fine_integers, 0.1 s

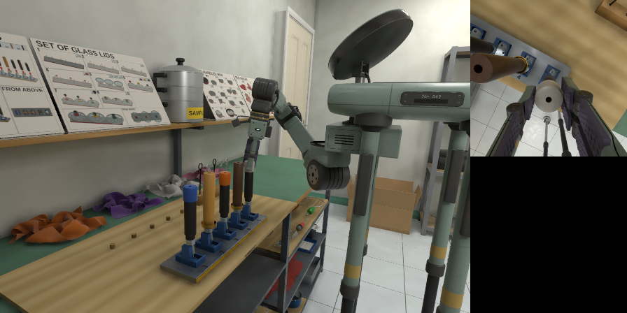R 452 149 220, 14 8 -99, 46 -89 0, 34. Base. Camera 51 986 427, 47 -86 -19, -87 -48 3
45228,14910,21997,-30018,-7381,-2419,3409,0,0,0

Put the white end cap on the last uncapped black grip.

45201,14910,21447,-30006,-7375,-2423,30,9,-8,-1
